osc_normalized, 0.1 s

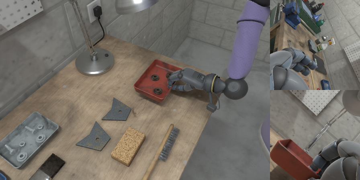R 265 -472 65, 45 -43 -78, 56 -54 63, 0, tips 17 33 104, 26 46 106, 7 46 106. L 411 100 265, 53 -84 5, -81 -49 33, 83, tips 17 11 104, 26 -92 107, 7 -92 107. Camera 501 12 644, -13 -65 -75, -98 22 -2

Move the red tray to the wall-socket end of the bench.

[-0.112, -0.002, -0.048, 0.000, 0.000, 0.000, 1.00, 0.000, 0.000, 0.000, 0.000, 0.000, 0.000, 0.000, 0.000, 0.000, 0.000, 0.000, 0.000, 0.000, 0.000, 0.000, -1.00, 0.000, 0.000, 0.000, 0.000, 0.000, 0.000, 0.000, 0.000, 0.000]
